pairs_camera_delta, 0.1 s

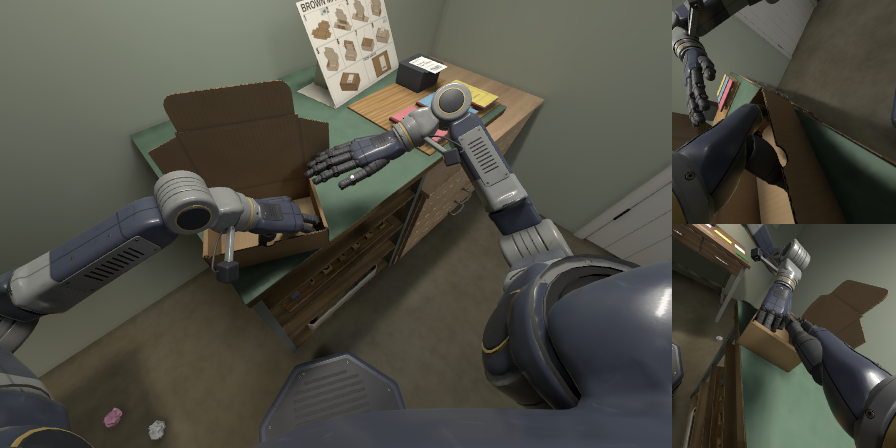R 38 -77 550, -35 61 71, -91 -2 -42, 29, tips 55 104 74, 27 143 97, 4 153 102, -18 145 97, -40 123 85. L -103 31 548, -5 37 93, -96 25 -15, 96, tips 15 13 123, 24 -107 124, 6 -107 125, -10 -41 66, -21 -39 60. Base. Head -14 54. Camera 1298, 0 -58 -81

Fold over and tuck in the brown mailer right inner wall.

R: position x=-2 y=+12 z=+29 rotation rx=+1.2 ry=+2.5 rz=-5.0 grip=-1 thumb thumb_x=+1 thumb_y=+0 thumb_z=+0 index index_x=+0 index_y=+0 index_z=+0 middle middle_x=+0 middle_y=-1 middle_z=+1 ring ring_x=+0 ring_y=-1 ring_z=+1 little little_x=+0 little_y=+0 little_z=+0 | L: position x=+0 y=+5 z=+6 rotation rx=-0.3 ry=+0.7 rz=-0.4 thumb thumb_x=+7 thumb_y=-3 thumb_z=+1 index index_x=+0 index_y=+3 index_z=+1 middle middle_x=+0 middle_y=-10 middle_z=-3 ring ring_x=+0 ring_y=+0 ring_z=+0 little little_x=+0 little_y=+0 little_z=-1 | base forward=+0 left=+0 turn_left=+0.0 | head pan=+0.1 tilt=+0.0
